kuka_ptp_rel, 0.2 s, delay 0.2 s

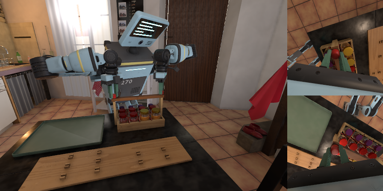R joints 135 63 -84 136 -73 98 -125, 359 -252 934, -1 0 -100, -33 94 0, 25. L joints 141 15 -96 100 107 -87 124, 457 10 934, 2 1 -100, 65 -76 0, 25. Torso joints 318. Base. Camera 1021 -483 1172, -79 51 -33, 55 84 -1

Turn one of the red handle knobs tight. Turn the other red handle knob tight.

R: PTP_REL {A1 0.92, A2 0.15, A3 -0.89, A4 -0.02, A5 0.19, A6 -0.33, A7 23.76}
R: GRIP(0.1)
L: PTP_REL {A1 -1.69, A2 0.00, A3 1.99, A4 -0.09, A5 -1.33, A6 -1.69, A7 -23.04}
L: GRIP(0.3)
